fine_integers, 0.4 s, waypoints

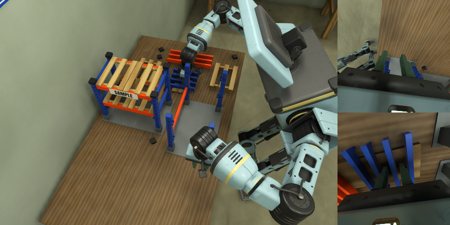R 485 -319 37, 10 -3 -99, 32 95 0, 30. L 476 301 233, 0 1 -100, 94 -35 0, 35. Base. Camera 580 713 1198, 0 -58 -82, -100 5 -4
48501,-31898,3684,4875,29947,-227,3011,47550,30059,23270,-25753,-17920,-57,3457,0,0,0

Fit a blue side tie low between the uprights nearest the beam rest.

48488,-31905,3710,4877,29947,-231,0,47563,30093,23302,-25751,-17921,-54,3457,-64,-35,-1
